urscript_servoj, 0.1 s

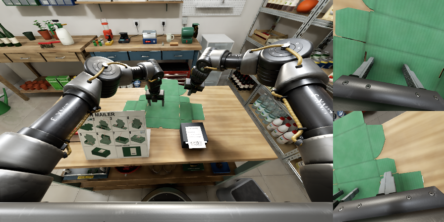R joints 101 14 -119 69 -54 7 -26, 707 -154 940, 33 11 -94, -7 -99 -14, 0. L joints 94 -4 -121 49 -63 16 -35, 672 69 876, 14 -1 -99, -7 -100 0, 79. Torso joints 727. Base. Head 0 49. Camera 125 -1 1421, 66 0 -75, 0 -100 0
servoj([1.7674, 0.2459, -2.0699, 1.1988, -0.9349, 0.1163, -0.4484]) # right
rq_move(255) # right
servoj([1.6346, -0.0727, -2.1093, 0.8567, -1.0941, 0.2816, -0.6191]) # left
rq_move(72) # left
set_torso([0.727])
set_base([0.000, 0.000, 0.0000])
set_head([-0.0004, 0.8483])

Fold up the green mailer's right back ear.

servoj([1.7592, 0.1882, -2.1453, 1.0943, -0.9901, 0.1388, -0.5191]) # right
servoj([1.6136, -0.0834, -2.1219, 0.8297, -1.0828, 0.2874, -0.6273]) # left
set_base([0.000, 0.000, -0.0004])
set_head([-0.0008, 0.8470])
